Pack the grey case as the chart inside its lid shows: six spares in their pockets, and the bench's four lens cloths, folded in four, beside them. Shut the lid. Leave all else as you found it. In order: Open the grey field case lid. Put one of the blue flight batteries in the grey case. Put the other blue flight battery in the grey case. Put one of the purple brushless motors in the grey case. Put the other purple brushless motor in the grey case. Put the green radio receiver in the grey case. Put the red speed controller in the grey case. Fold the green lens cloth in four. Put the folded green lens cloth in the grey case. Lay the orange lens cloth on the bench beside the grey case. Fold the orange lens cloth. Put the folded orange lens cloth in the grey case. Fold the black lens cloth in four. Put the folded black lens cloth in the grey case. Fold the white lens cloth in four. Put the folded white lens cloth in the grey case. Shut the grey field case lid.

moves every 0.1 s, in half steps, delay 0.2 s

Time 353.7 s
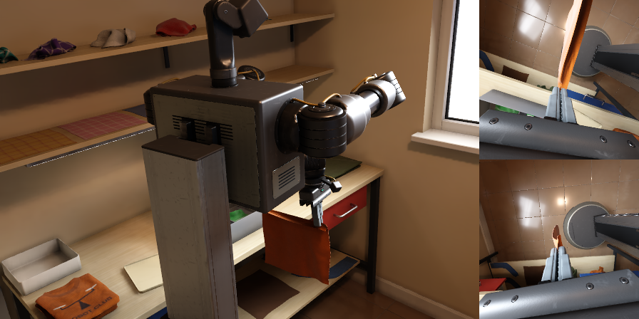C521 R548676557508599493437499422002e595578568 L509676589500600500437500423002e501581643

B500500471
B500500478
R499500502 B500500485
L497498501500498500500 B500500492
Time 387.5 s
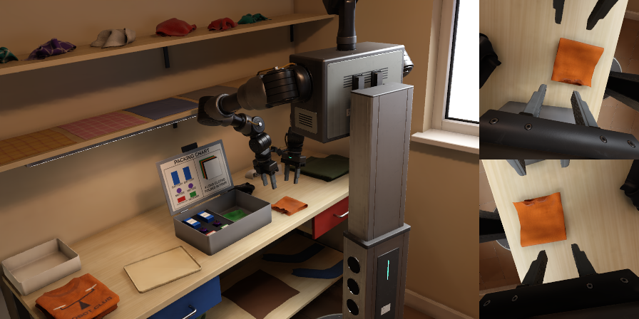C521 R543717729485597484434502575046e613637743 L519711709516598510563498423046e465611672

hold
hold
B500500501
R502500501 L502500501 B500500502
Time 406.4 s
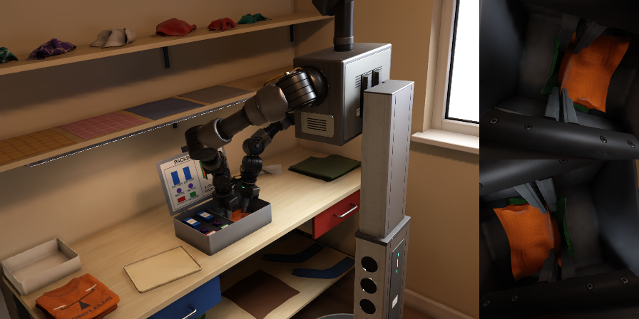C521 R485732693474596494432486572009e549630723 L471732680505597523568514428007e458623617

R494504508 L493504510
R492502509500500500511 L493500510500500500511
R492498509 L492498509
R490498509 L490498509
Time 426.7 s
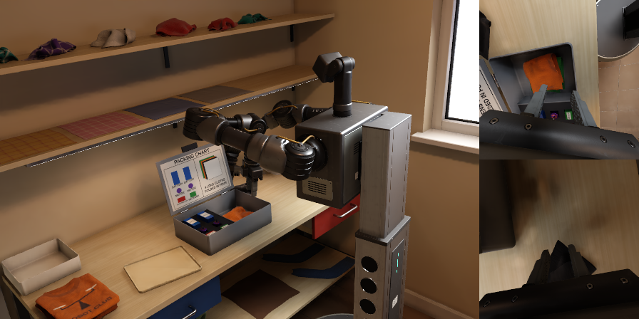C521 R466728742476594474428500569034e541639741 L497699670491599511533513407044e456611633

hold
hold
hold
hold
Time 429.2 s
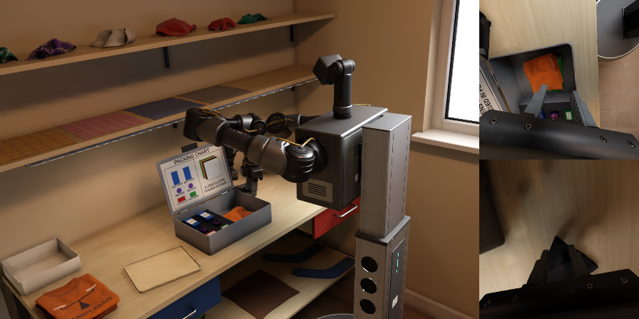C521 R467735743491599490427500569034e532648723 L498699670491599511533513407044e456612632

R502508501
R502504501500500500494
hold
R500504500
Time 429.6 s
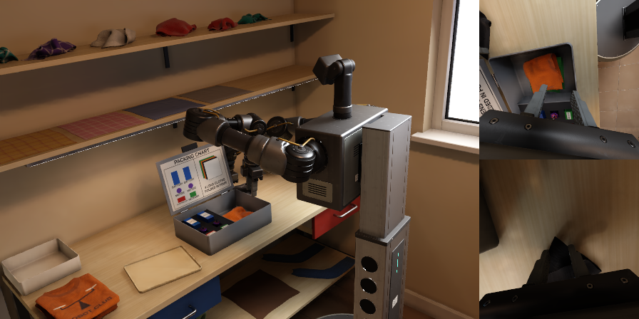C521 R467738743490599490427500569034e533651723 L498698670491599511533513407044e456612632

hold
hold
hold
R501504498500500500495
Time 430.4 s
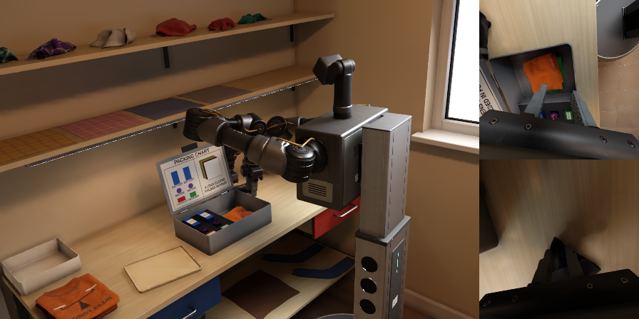C521 R467738743490599490427500569023e533651723 L498698670491599511533513407044e456612632

hold
R501504498500500500500
hold
R501504498500500500495
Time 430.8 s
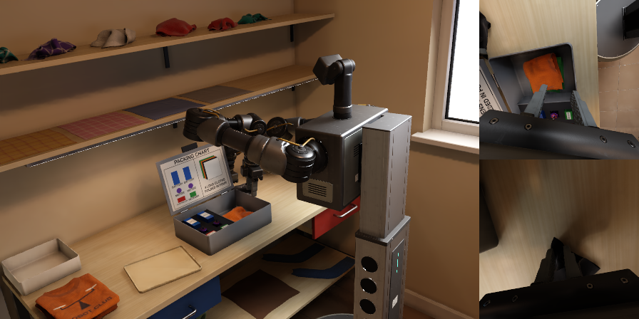C521 R467738743490599490427500569017e532651722 L498698670491599511533513407044e456612632

hold
hold
R502504501
R503504499498500499496
R501504498
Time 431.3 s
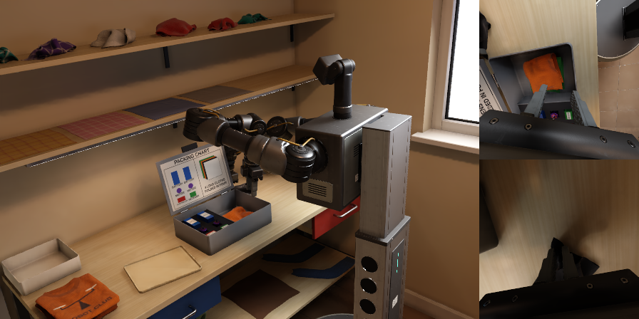C521 R467738743490599490427500569013e533651723 L498698670491599511533513407044e456612632

hold
hold
hold
R501504498500500500495
hold
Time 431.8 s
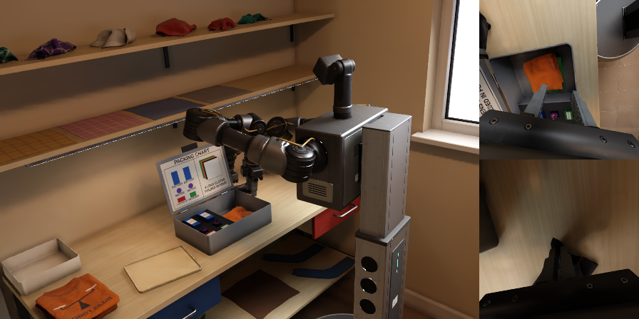C521 R467738743490599490427500569007e533651722 L498698670491599511533513407044e456612632

hold
hold
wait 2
R518470510
R536436518497500501500
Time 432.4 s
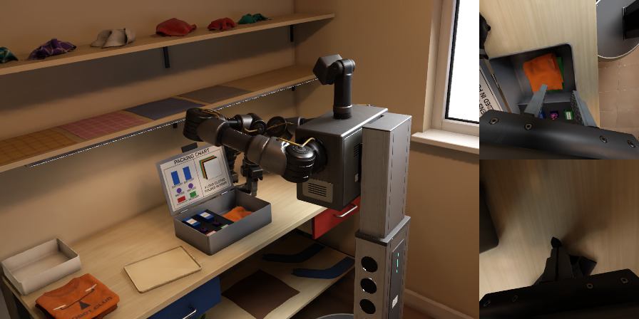C521 R467738743490599490427500569002e533651723 L498698670491599511533513407044e456612632

R550420521499494502500
R562434513504486502500
R578450505508476501500e569420588
R590460497510470502500e573424579
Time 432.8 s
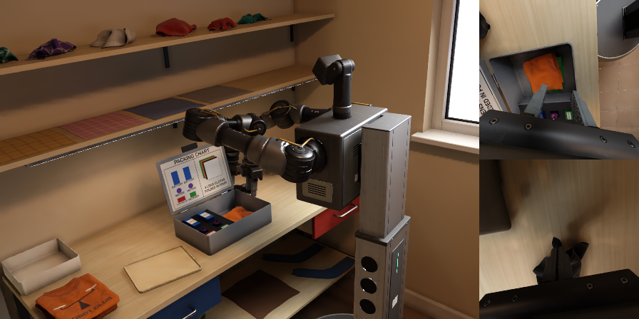C521 R474727746490599490426499567002e538638736 L497699670491599511533513407044e455612632

R596468489511466500500
R597472481511466500500
R583480473509466499500
R564484467509464499500
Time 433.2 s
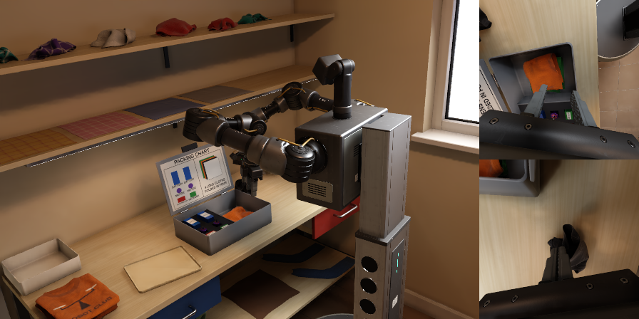C521 R493719745490599496413493549002e553622753 L497699670491599511533513407044e455612632

R553486462508462497500
R548488459506462496500
R545488461506462496500e506472496
R544488462506462496500e503470493
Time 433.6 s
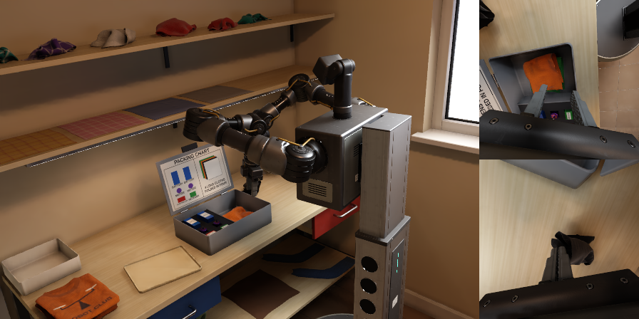C521 R506716738491600499403491524002e561614759 L498699670491599511533513407044e456612632

R542488462505462498500e503472493
R541490459505462498500e499476491
R539492460506462496500
R538492462506462496500
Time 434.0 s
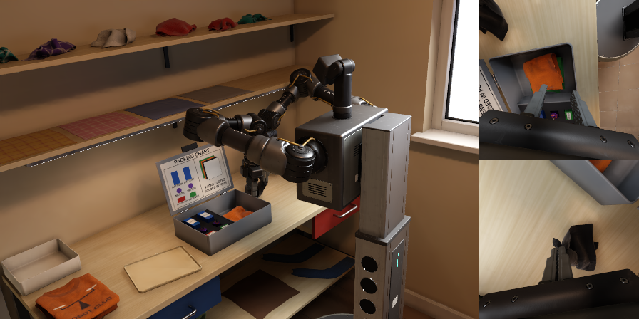C521 R515713730492600501400492496002e562608758 L498699670491599511533513407044e456612632

R538492462504462495500
R537494464503462497500
R535496463505462498500
R534496462505462498500
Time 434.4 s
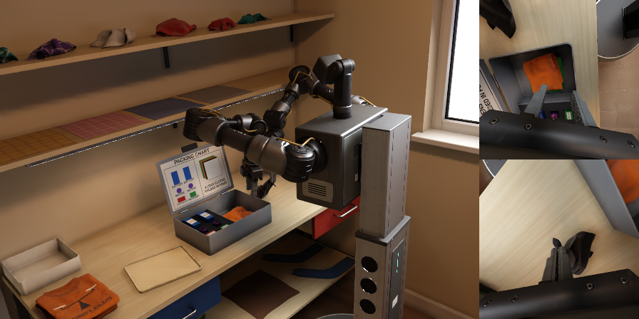C521 R523712722494600504405496469002e561604755 L497699670491599511533513407044e456612632

R531496463506462496500
R528498466506466496500e479486474
R518500479503478497500
R508500492
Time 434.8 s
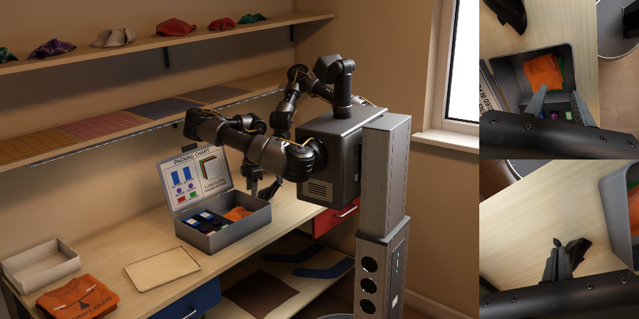C521 R530711715494600506417499444002e558602752 L498699670491599511533513407044e456612632

hold
hold
hold
hold
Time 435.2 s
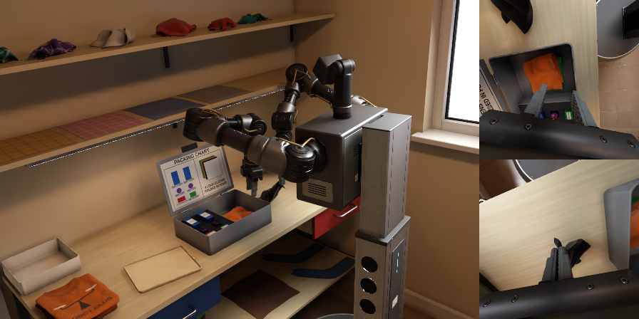C521 R532711713495600507421500439002e557601749 L498699670491599511533513407044e456612632

R500498500
R500496500 L500502500
R500492500e500490500 Le499498502
R500488500e500486500 Le500498504
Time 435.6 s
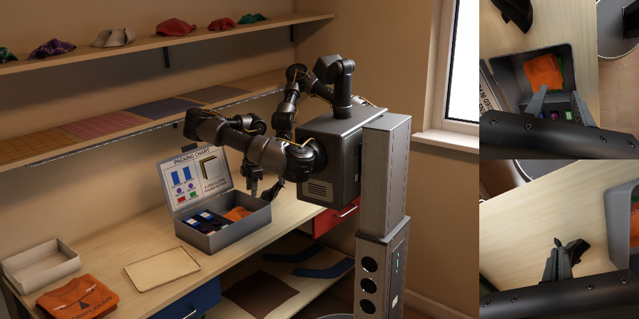C521 R532711713495600507421500439002e557601749 L497699670491599511533513407044e456612632

R500484500e500482500 Le499498506
R500480500e500480500 Le498500506
R500476500e500476500 Le498498506
R500474500e499474502 Le499496508
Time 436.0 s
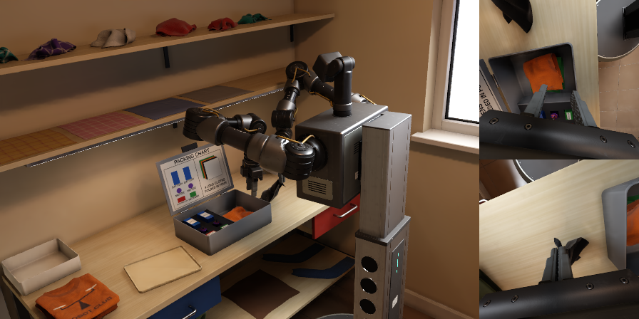C521 R532708713495600507421500439002e557599749 L498699670491599511533513407044e455611633

R500470500e499470502 Le499496508
R500466500e500466500 Le499496508
R501464498e500464500 Le498498506
R501462498e500462500 Le498496506
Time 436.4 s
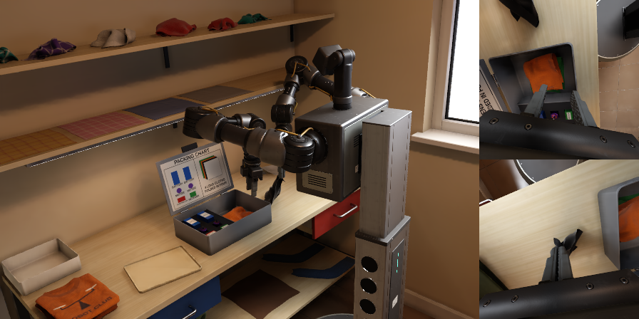C521 R532702713495600507421500439002e557593749 L497699670491599511533513407044e455610634

R500460500e500460500 Le499496506
R502458501e500458500 Le499496506
R502456501e502456501 Le500498504
R500454500e502456501 Le500498504
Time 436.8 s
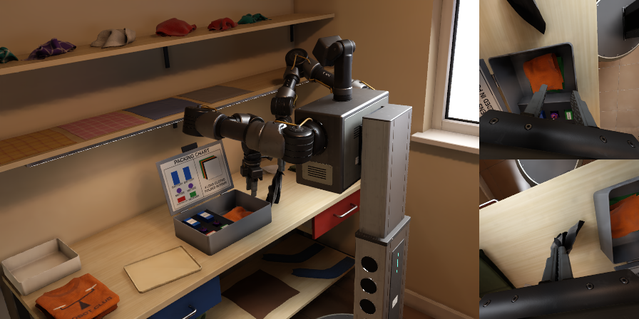C521 R532694713495600507421500439002e557585749 L497699670491599511533513407044e455610636

R498452499e502454501 Le501496503
R500452500e501454498 Le501496503
R500452500e503452499 Le502496501
R500456500e502456501 Le502496501
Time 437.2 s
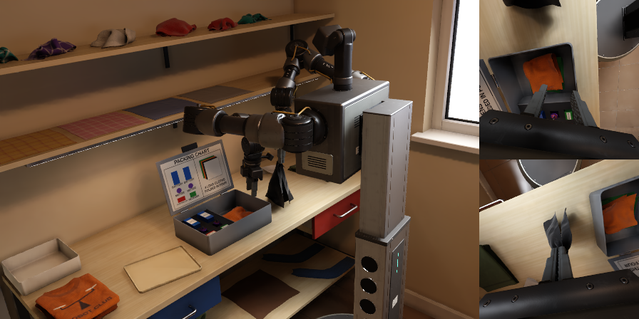C521 R532684713495600507421500439002e557575749 L497699670491599511533513407044e454609636

R500458500e500458500 Le503494499
R500458500e500458500 Le503494499
R500460500e500460500 Le503494499
R501460498e500460500 Le503494497
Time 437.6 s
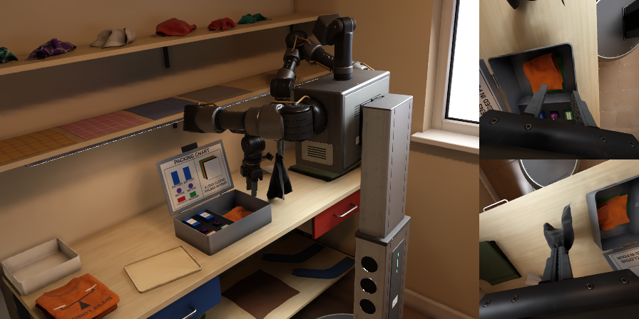C521 R532675713495600507421500439002e557566749 L498699670491599511533513407044e455608636

R503462499e500462500 Le502494496
R502464501e500464500 Le502494494
R500464500e499462502 Le504492495
R500464500e497464501 Le504492495
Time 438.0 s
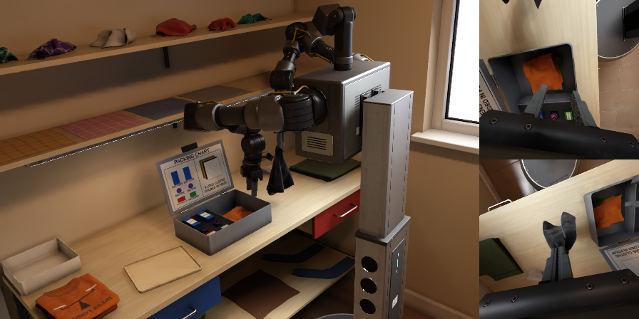C521 R532667713495600507421500439002e557558749 L498699670491599511533513407044e455607636

R500466500e496466500 Le504492495
R500470500e496468500 Le504492495
R500474500e498472499 Le504492495
R500478500e500478500 Le503494497
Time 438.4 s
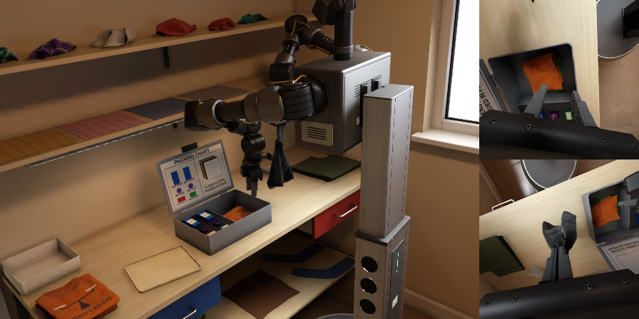C521 R532659713495600507421500439002e557550749 L497699670491599511533513407044e456605635

R500480500e500480500 Le502494496
R500484500e500484500 L500498500
R501488498e500488500
R501492498
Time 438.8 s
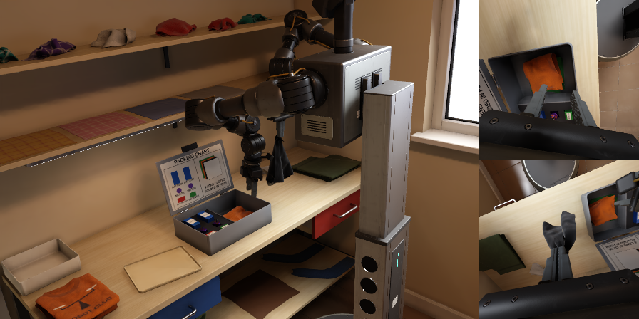C521 R532655713495600507421500439002e557545749 L498699670491599511533513407044e457603634

hold
hold
hold
hold
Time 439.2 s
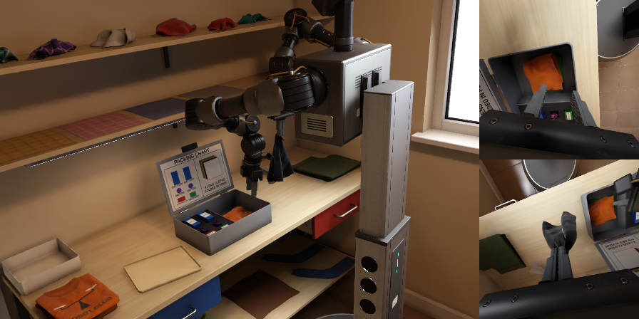C521 R532654713495600507421500439002e557544749 L497699670491599511533513407044e457603634

R500498500
hold
hold
hold
hold
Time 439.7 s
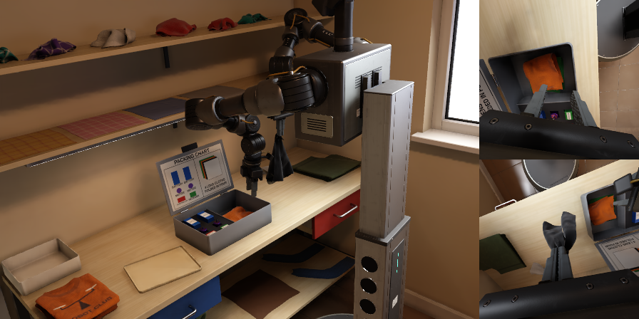C521 R532654713495600507421500439002e557544749 L497699670491599511533513407044e457603634

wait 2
L511498511504502486500
L519496521508502471500
L521496526509502463500
L519496528510502461500
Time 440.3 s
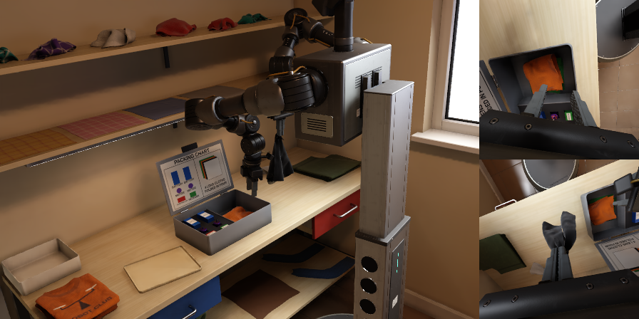C521 R532654713495600507421500439002e557543749 L498699671494599512533513407044e456603633

L521494528509500463500
L522492529511500463500
L522492529511502463500
L521492528510502461500
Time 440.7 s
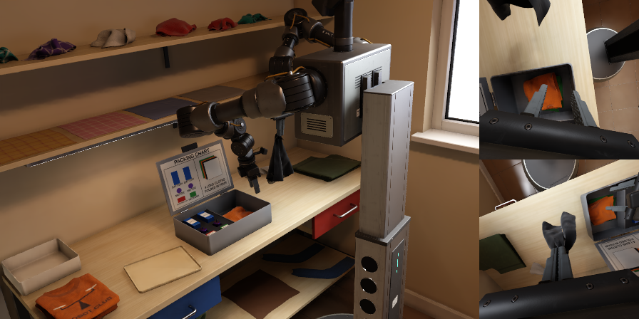C521 R532653713495600507421500439002e557543749 L502698677521596518535510407044e452606621

L521492526510502461500
L519492526511500463500
L519490528511500463500
L519490528509502463500
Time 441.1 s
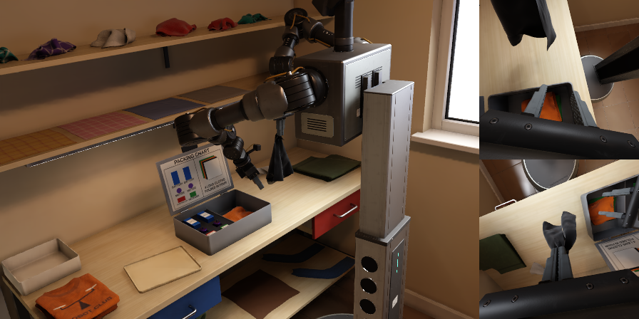C521 R532653713495600507421500439002e557543749 L507696682546586524536507407044e451611615

L521488528509502463500
L521488526509502463500
L519490526511500463500
L517490527510500465500
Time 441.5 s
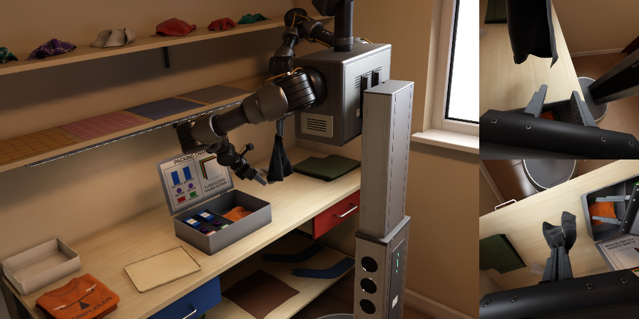C521 R532653713495600507421500439002e557543749 L511694688566569530537504407044e453617613

L517488527509502463500
L516488524509502465500
L509492515507500479500
hold
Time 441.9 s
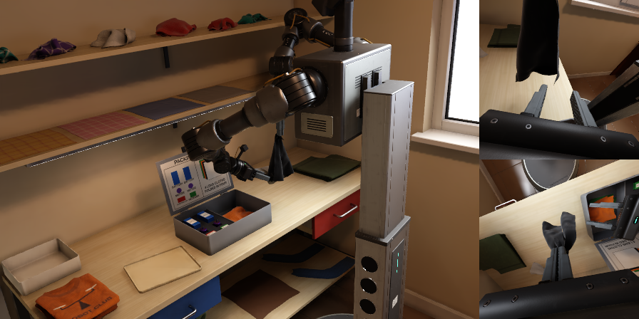C521 R532653713495600507421500439002e557543749 L515692694582546533537501407044e457624615

hold
L501500498
hold
hold
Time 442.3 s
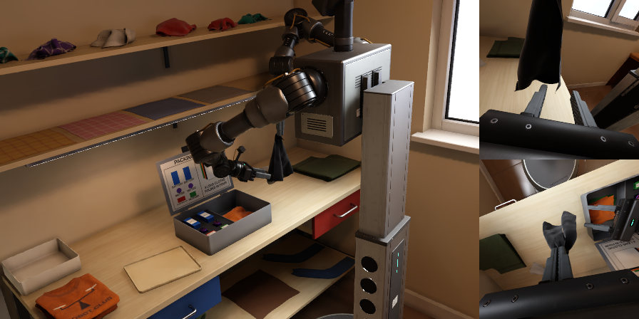C521 R532653713495600507421500439002e557543749 L516691696586538534537501407044e459626617

hold
L498500499
hold
L498500499
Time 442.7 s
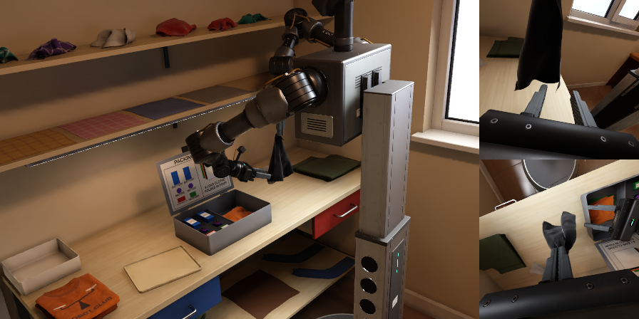C521 R532653713495600507421500439002e557543749 L516691696586538534537501407044e459627617

hold
L500500500
hold
L509504504500502500496
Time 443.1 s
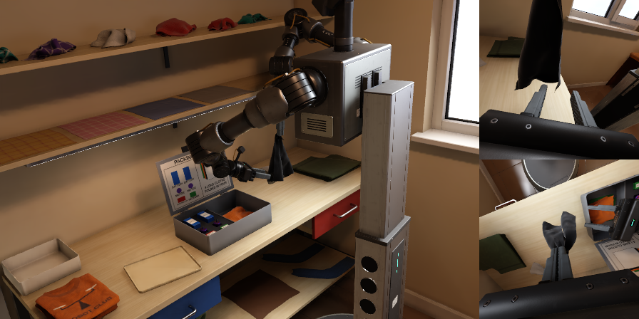C521 R532653713495600507421500439002e557543749 L515691696586538534537501407044e459626617

L525510508500506500500
L536516513500510500500
L539518515500510500500
L540520517500510500500
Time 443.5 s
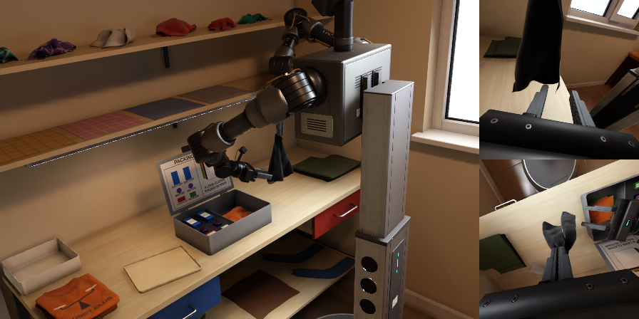C521 R532653713495600507421500439002e557543749 L519692697587538532534501406040e461627619

L541520515500508500500
L530514511500506500500
L514506504
hold
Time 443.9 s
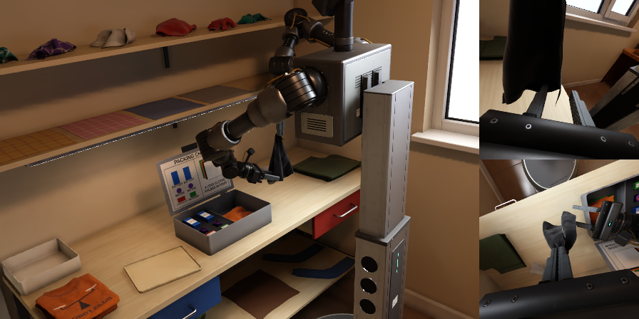C521 R532653713495600507421500439002e557543749 L527697700589537526528500404040e466629628

L500500500
L500500500500500500490
hold
hold
